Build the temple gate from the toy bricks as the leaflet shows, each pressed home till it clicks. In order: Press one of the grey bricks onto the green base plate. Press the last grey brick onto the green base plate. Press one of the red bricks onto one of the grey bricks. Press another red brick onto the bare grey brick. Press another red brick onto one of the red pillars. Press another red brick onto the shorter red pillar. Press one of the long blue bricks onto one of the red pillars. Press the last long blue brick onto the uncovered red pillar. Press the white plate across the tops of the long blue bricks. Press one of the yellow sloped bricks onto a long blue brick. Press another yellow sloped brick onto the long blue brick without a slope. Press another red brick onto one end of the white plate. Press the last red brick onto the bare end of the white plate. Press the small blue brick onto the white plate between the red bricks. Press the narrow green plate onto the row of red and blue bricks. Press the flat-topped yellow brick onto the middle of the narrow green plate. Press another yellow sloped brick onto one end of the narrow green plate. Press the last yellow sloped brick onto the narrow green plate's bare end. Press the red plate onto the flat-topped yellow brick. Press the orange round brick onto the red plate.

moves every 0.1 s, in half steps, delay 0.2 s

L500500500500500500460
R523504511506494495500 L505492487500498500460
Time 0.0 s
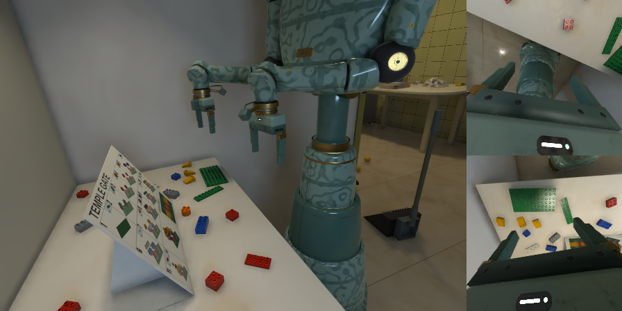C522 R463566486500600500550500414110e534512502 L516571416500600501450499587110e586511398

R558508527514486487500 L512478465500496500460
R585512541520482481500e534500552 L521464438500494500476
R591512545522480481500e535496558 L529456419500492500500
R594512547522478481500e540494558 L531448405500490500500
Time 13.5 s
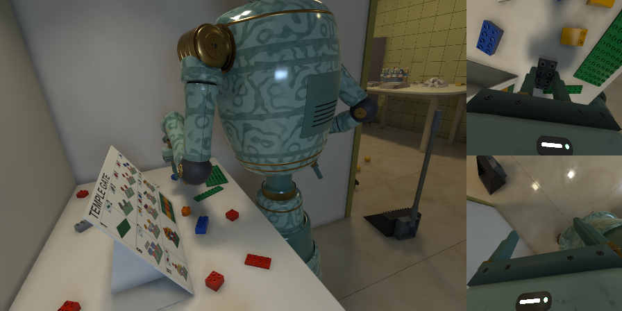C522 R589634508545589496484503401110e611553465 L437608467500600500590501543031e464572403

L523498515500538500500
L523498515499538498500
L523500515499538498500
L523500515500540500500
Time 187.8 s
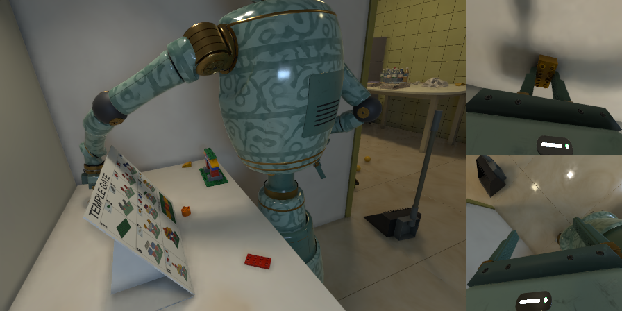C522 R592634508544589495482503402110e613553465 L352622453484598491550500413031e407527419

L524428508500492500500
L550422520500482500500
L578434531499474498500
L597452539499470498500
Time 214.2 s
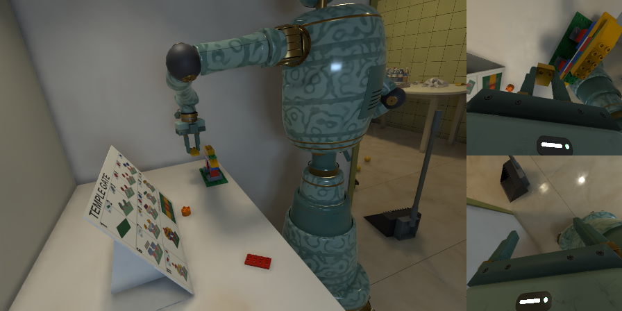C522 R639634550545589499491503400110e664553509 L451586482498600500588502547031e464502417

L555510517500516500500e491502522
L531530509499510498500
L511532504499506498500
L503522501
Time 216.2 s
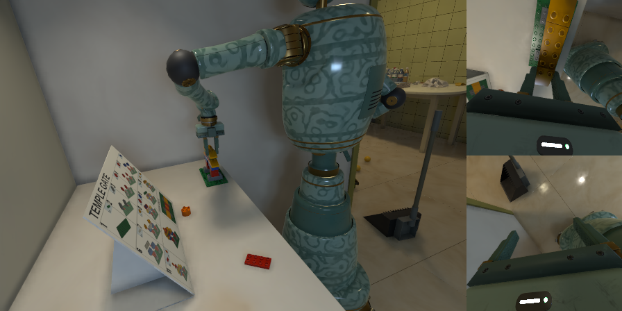C522 R639634550545589499491503400110e664553509 L467594487498600500596502530031e462506423

L502522499
hold
hold
L501510497
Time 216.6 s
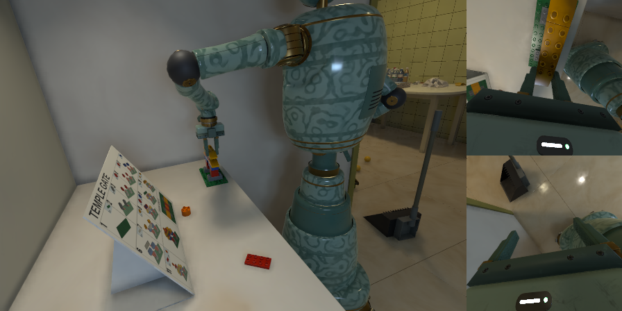C522 R639634550545589499491503400110e664553510 L467594487498600500596502530031e462506423

L501502497500500500516
L502500499
hold
L500498500
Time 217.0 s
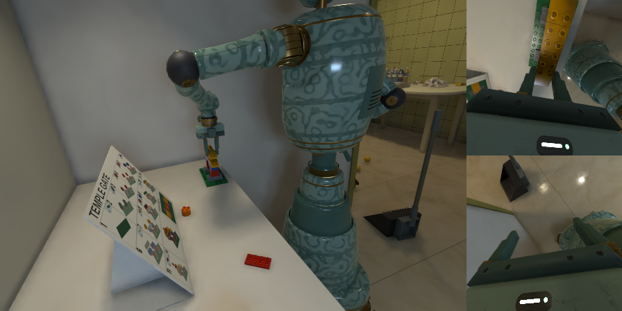C522 R639634550545589499491503400110e664553509 L467594487498600500596502530047e462506423

hold
hold
L500498500
hold
L500498500
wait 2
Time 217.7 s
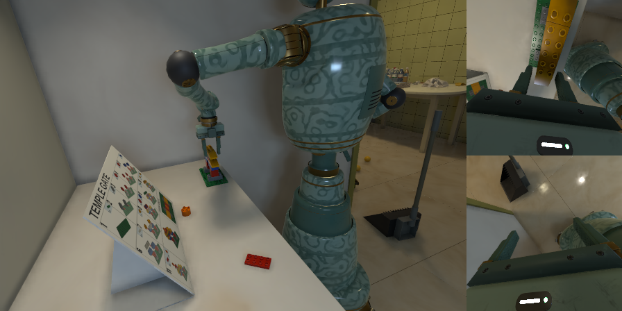C522 R639634550545589499491503400110e664553510 L467594487498600500596502530047e462506422

hold
Le506516490
Le510526484
L501500497e514534482
Le513532485
Le514532487
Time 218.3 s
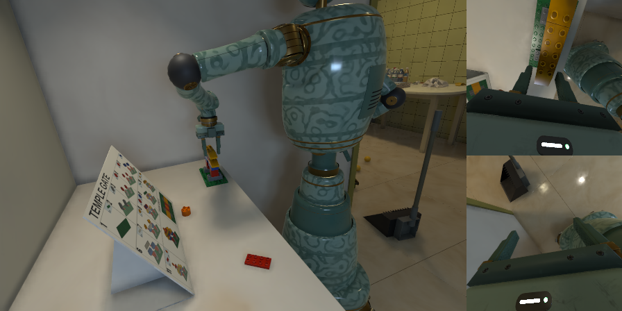C522 R639634550545589499491503400110e664553509 L467594487498600500596502529047e464510420

Le514530487
Le514530489
Le514532489
Le515534490
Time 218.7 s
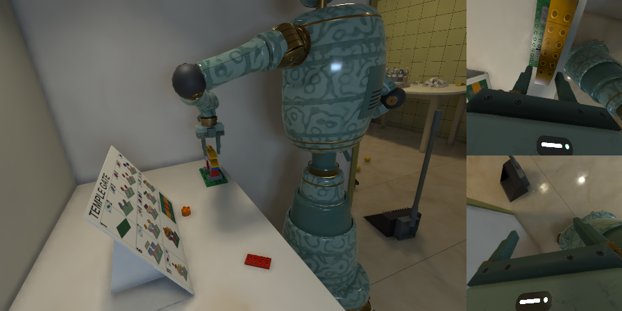C522 R639634550545589499491503400110e664553509 L467594487498600500596501529047e466515418

L500500500e518536491
Le514526493
hold
hold
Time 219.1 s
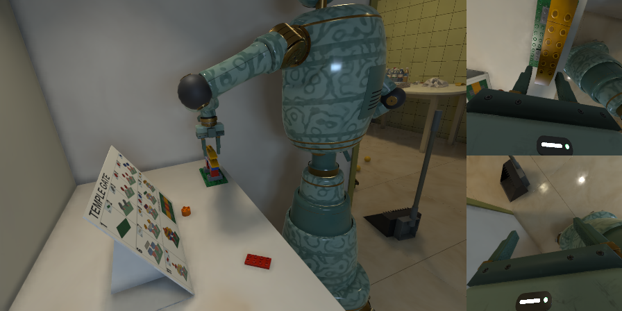C522 R639634550545589499491503400110e664553510 L467594487499600500596501529047e470523416

hold
L500472500
L502448495500498500504
L510440466500494500500
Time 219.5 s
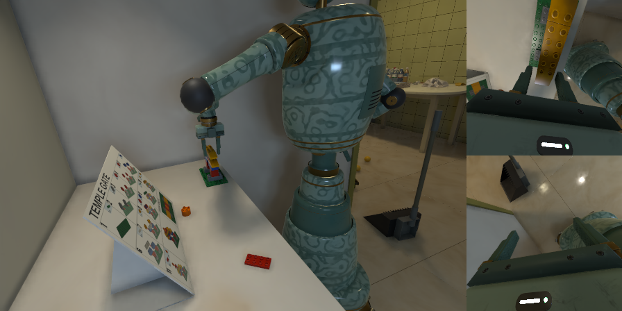C522 R639634550545589499491503400110e664553509 L467594487499600500596501529047e470522415

L521454434499488498500
L529478408498484496500
L533502395498480496500
L535518389498478496500
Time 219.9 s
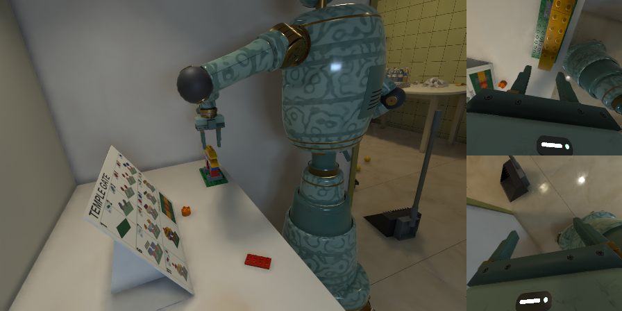C522 R639634550545589499491503400110e664553509 L469583478499600500594501535051e472510405

L535522389497476495500
L534524392497476495500
L533524390497476495500
L533524390497474495500
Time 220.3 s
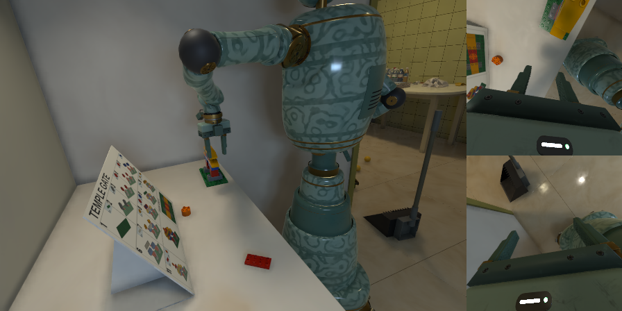C522 R639634550545589499491503400110e664553509 L477587455502600499587499550051e480490394

L536524391497472495500
L535524389497472495500
L535524389497472495500e525462492
L535524389496472495500e521474492
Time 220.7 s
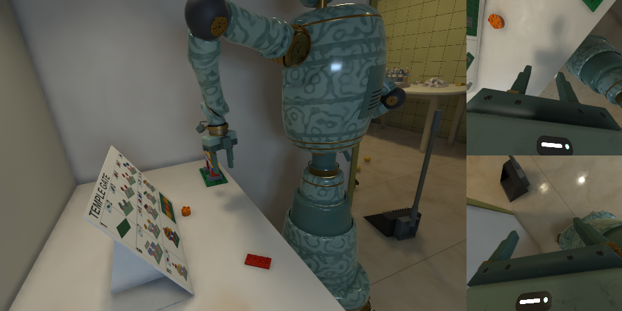C522 R639634550545589499491503400110e664553509 L484592432506600497575497566051e486477391

L534524392496472495500e516484492
L535524389495472494500
L533524390495474494500
L535524389496474495500
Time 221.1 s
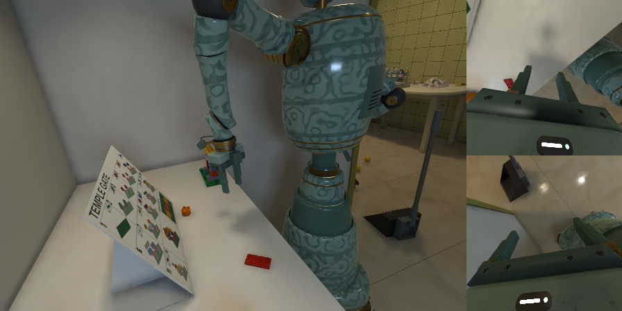C522 R639634550545589499491503400110e664553509 L491597409509599497560497580051e490473390

L535524389496476495500
L534526392494478496500
L530532398494480496500
L526538412496482497500
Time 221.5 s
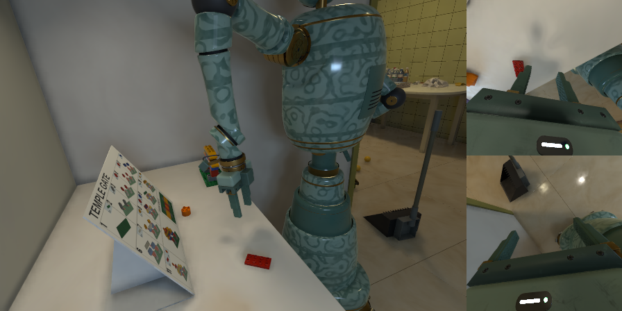C522 R639634550545589499491503400110e664553509 L498602386514599496545498589051e487476391

L521544430496486497500
L513544458497492499500
L506540479498496501500
L500524496498498501500
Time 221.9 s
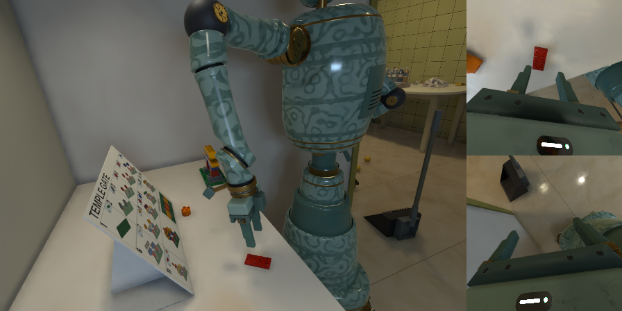C522 R639634550545589499491503400110e664553509 L503611369516599495534499594051e483489391

hold
hold
hold
L498510501500498500500
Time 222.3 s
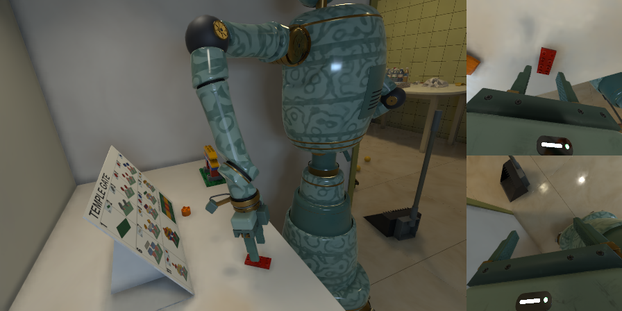C522 R639634550545589499491503400110e664553509 L503615368516599494533500594051e483492391

L499522503500496500500
L499532503
L500534500
L500530500
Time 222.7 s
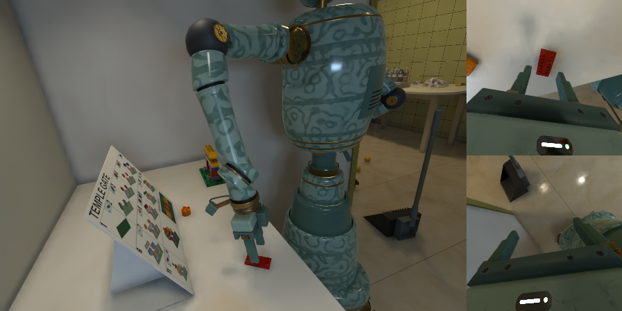C522 R639634550545589499491503400110e664553509 L503618368516599494532500595051e483496391

L500520500
L500510500
hold
hold
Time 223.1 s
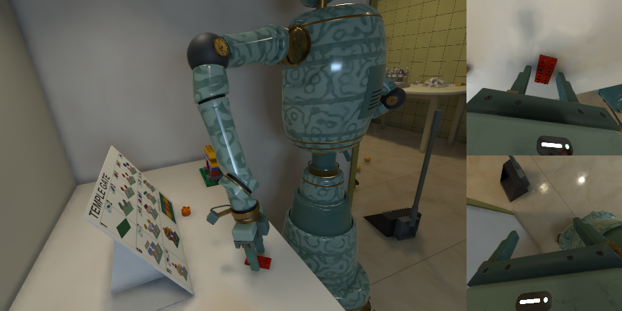C522 R639634550545589499491503400110e664553509 L503624368516599495531500595051e483501392

L499498498500500500460
L500500500500500500460
L500500500500500500464
hold
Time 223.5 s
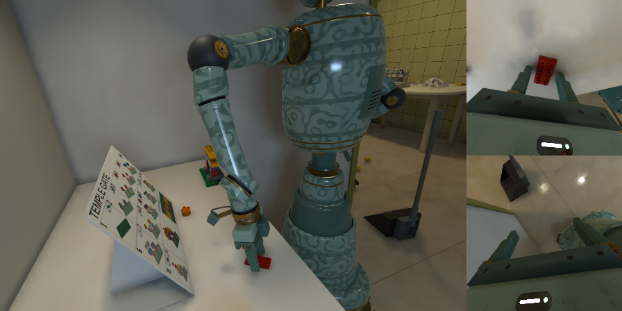C522 R639634550545589499491503400110e664553509 L503624368516599495531500595031e483501392

L500496500
L500474500
L498446505500502500500
L492428529500506500500
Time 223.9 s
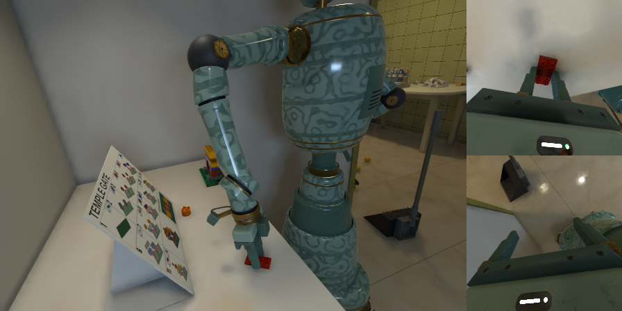C522 R639634550545589499491503400110e664553509 L503623368516599495531500595031e483499391

L485424556500510500500
L478436582500514500500
L471452601502518499500
L469466611502520499500
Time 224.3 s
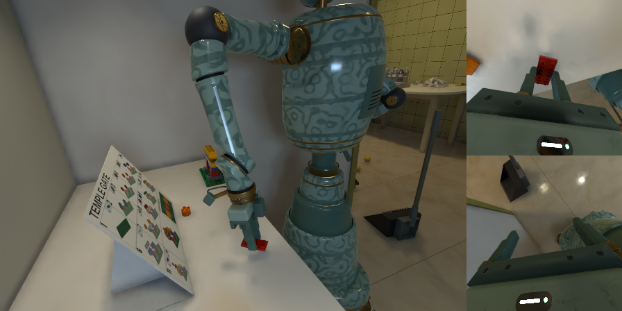C522 R639634550545589499491503400110e664553509 L501609375516598493536501593031e486481390

L469470613502522499500
L466472612500524500500
L465472611500524500500e500502500
L467474610500524500500
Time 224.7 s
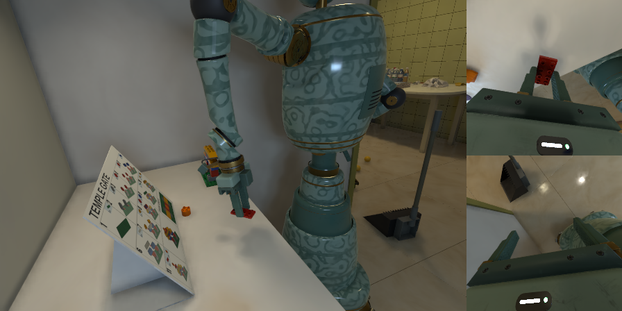C522 R639634550545589499491503400110e664553509 L494601398515598491550500587031e488475390

L467474610500524500500
L467474610500526500500
L465474611500526500500
L466472612503526501500
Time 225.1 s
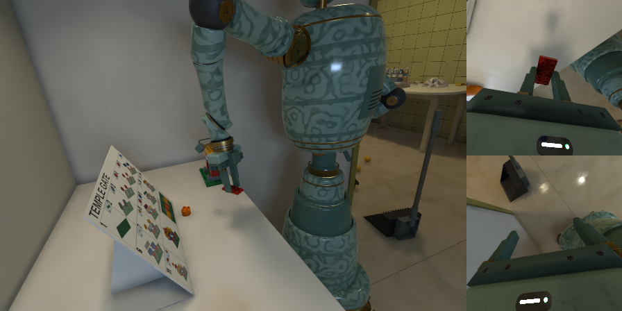C522 R639634550545589499491503400110e664553509 L488596418514598489563500578031e486478391

L465472611501526502500
L467472610500526500500
L465474611500526500500
L465474611500526500500
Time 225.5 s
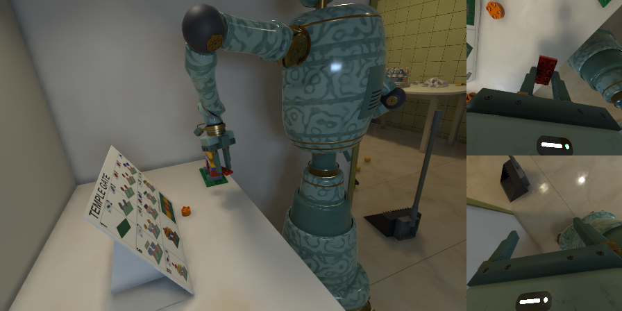C522 R639634550545589499491503400110e664553509 L480590444511599486578500563031e479494395

L467474610500524500500
L467472610500524500500e461582579
L465474611498522501500
L463476611499522503500
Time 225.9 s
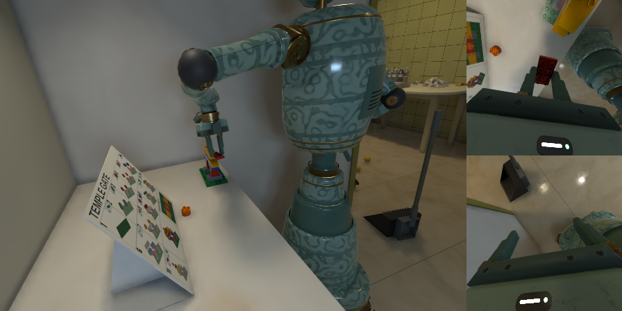C522 R639634550545589499491503400110e664553510 L473584467509598485588499548031e471513407

L466484608501520502500
L471500596501516502500
L478518578500512500500
L486534545
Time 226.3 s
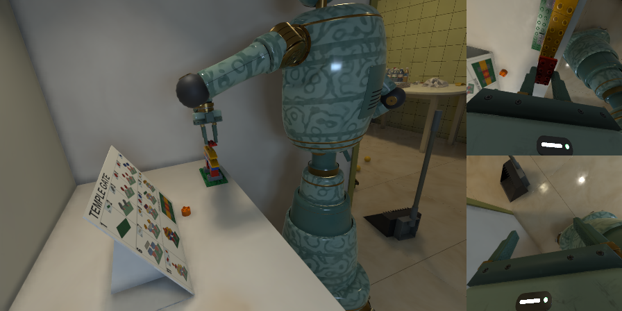C522 R639634550545589499491503400110e664552509 L466580490506598484594500534031e465523429

L494538516501504502500
L498528501
hold
hold
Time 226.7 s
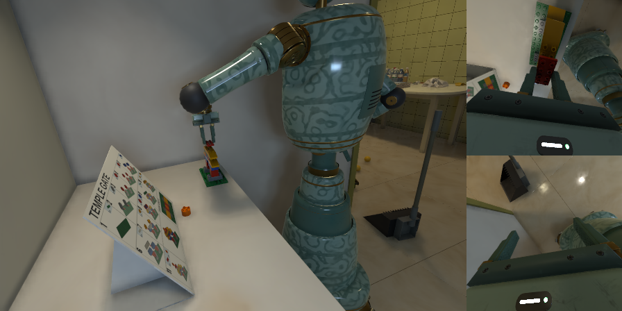C522 R639634550545589499491503400110e664552509 L464586498505598483596500529031e465528435

L501500497
hold
L501504497501498502500
L500508500
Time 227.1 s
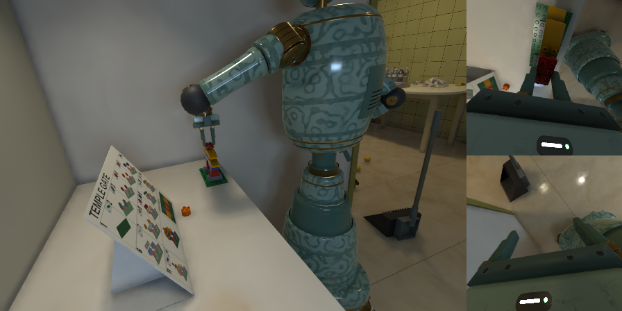C522 R639634550545589499491503400110e664552509 L464587498505598483596500529031e465528435

L500510500
L500510500
L500512500
L500514500
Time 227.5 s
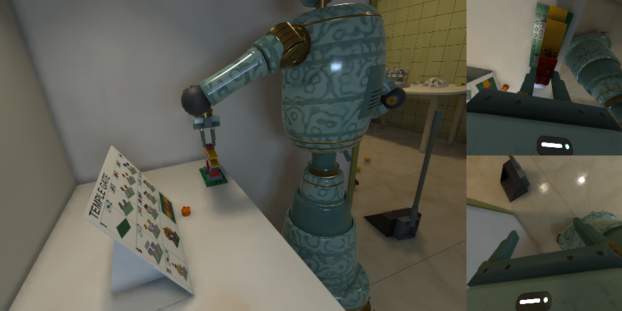C522 R639634550545589499491503400110e664552509 L464589498504599484595501530031e466529435

L502518499
L502524499
L502524499500500500500
hold
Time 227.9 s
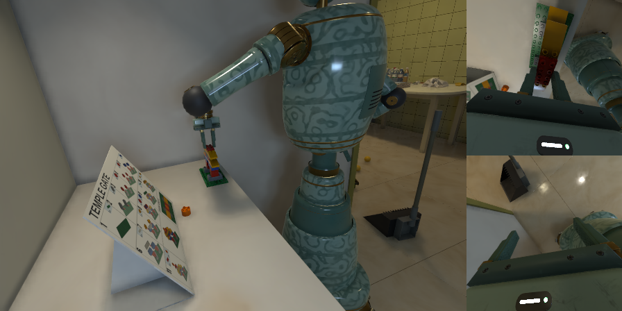C522 R639634550545589499491503400110e664552510 L464590498504599484595501530031e466530435

hold
L502510499
L502500499499500498515
L502498499
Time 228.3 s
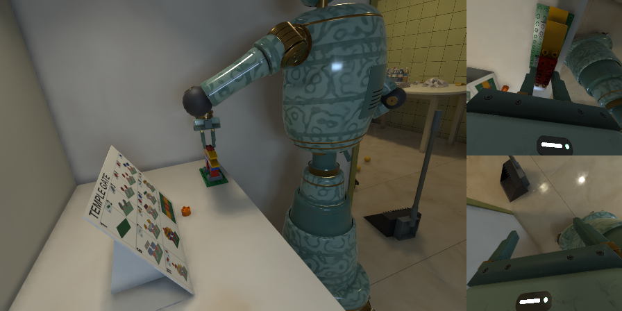C522 R639634550545589499491503400110e664553509 L464590498503599484595502530031e466530435

L500496500500500500500
hold
L500494500
L501474502
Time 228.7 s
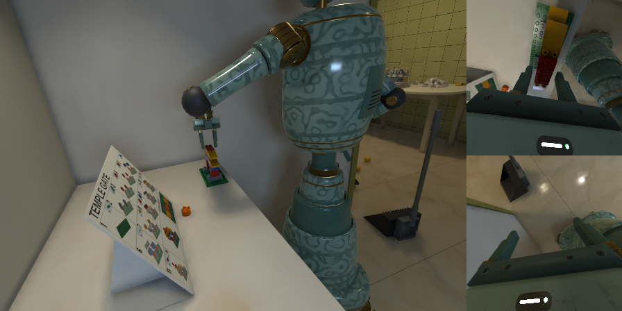C522 R639634550545589499491503400110e664552509 L464590498504599483595502530046e466530435

L500454496500498500504
L492448470501486502500
L484458445499472503500
L479470430499464503500
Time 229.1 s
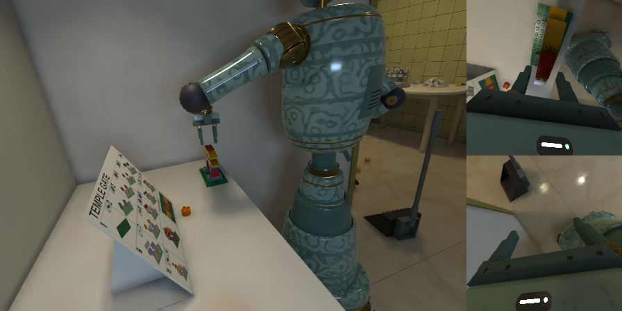C522 R639634551545589499491503400110e664552509 L463583496504599484594502533050e464525432

L480482432499462503500
L481492434499462503500
L483500437497462504500
L484504441499462503500
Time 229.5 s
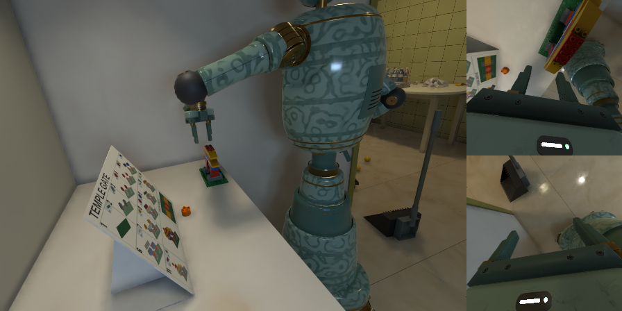C522 R639634550545589499491503400110e664552509 L459578482506599485582504557050e466517419

L488508444499462503500
L490512447500462504500
L491518449500460504500
L491522451500462504500
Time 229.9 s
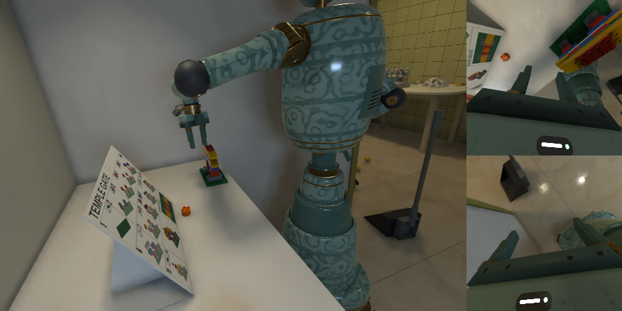C522 R639634550545589499491503400110e664552509 L456580470508599486563506577050e470511409

L492522453500462504500
L492522453501462506500
L491524455503462505500
L491524455502462504500
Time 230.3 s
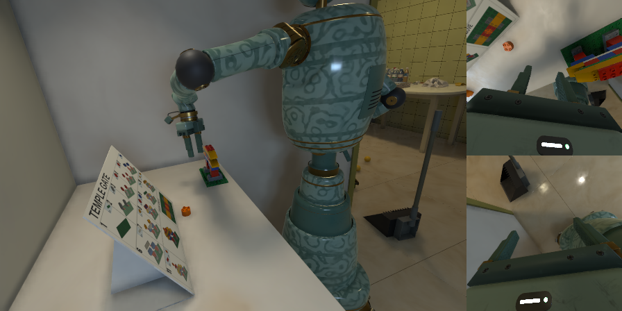C522 R639634550545589499491503400110e664552509 L454585460508599488538508592050e473505402

L491526453502462504500
L491526453503464505500
L489526454503462505500
L489526454503462505500
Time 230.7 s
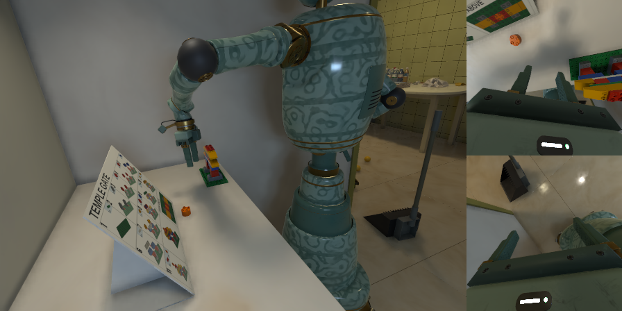C522 R639634550545589499491503400110e664552509 L452590451508599492512507599050e476500398

L489526454503462505500
L488528452501462506500
L490530452504462507500
L488536448504462507500
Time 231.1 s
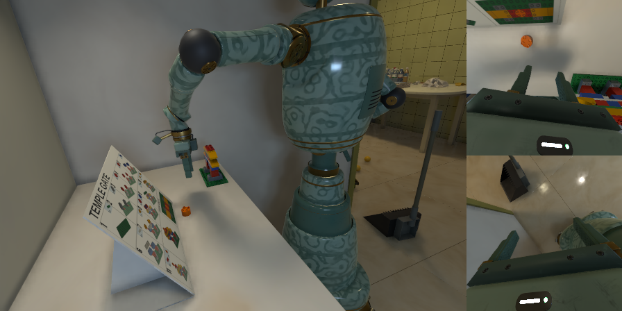C522 R639634550545589499491503400110e664552509 L450596441506600495484506598050e478497396

L486540449504462507500
L488548452503466505500
L490554461503468505500
L494552474503476505500
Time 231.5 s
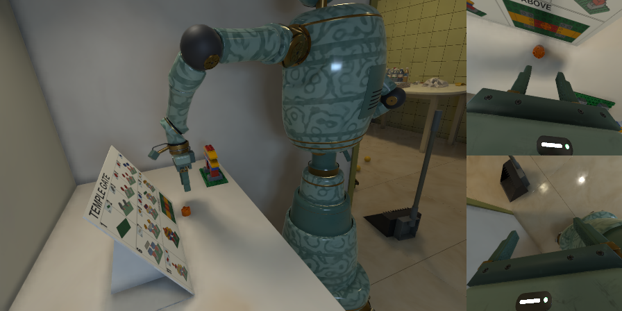C522 R639634550545589499491503400110e664552509 L447605431502600498458502591050e479496395

L497542486502484504500
L498524496
hold
L500500500500500500500
